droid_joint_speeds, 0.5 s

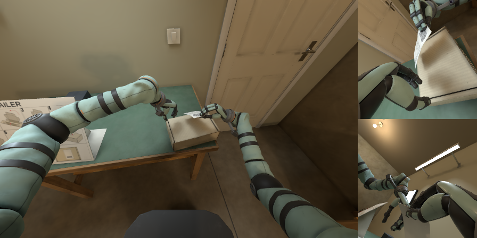R joints 38 14 6 70 153 -100 -42, 522 -101 176, -4 97 -26, 14 26 96, 0, tips 16 30 106, 17 37 101, 5 36 99. L joints 74 43 -57 97 91 -80 42, 533 42 142, -6 7 -100, -67 74 9, 30, tips 13 -18 105, 18 -61 106, 3 -61 105. Torso joints 234. Base. Head 0 40. Camera 150 0 556, 67 0 -74, 0 -100 0

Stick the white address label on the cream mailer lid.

[-0.13, -0.04, 0.03, 0.20, -0.26, 0.17, -0.11, 1.00, 0.000, 0.000, 0.000, 0.000, 0.000, 0.000, 0.000, 0.000, 0.000, 0.00, -0.05, 0.00, -0.05, -0.01, 0.02, -0.03, 0.63, 0.000, 0.000, 0.000, 0.000, 0.000, 0.000, 0.000, 0.000, 0.000, 0.000, 0.000, 0.000, 0.000, 0.00, 0.00]
